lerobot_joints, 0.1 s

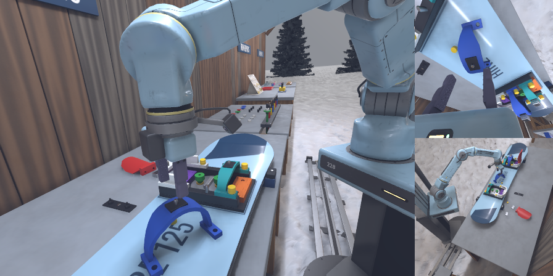R joints -29 54 -34 66 7 81 -47, 688 146 164, 0 1 -100, -33 94 1, 54. Torso joints 568. Base. Camera 715 425 325, -25 -92 -30, -96 28 -7
{"j1.pos": -29.2, "j2.pos": 53.8, "j3.pos": -34.3, "j4.pos": 65.7, "j5.pos": 6.6, "j6.pos": 81.1, "j7.pos": -47.2, "grip.pos": 75, "t1.pos": 567.7, "forward.pos": 0.0, "left.pos": 0.0, "turn_left.pos": 0.0}

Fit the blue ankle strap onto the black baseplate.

{"j1.pos": -29.4, "j2.pos": 54.0, "j3.pos": -34.4, "j4.pos": 66.0, "j5.pos": 6.5, "j6.pos": 80.5, "j7.pos": -47.2, "grip.pos": 75, "t1.pos": 567.6, "forward.pos": 0.0, "left.pos": 0.0, "turn_left.pos": 0.0}
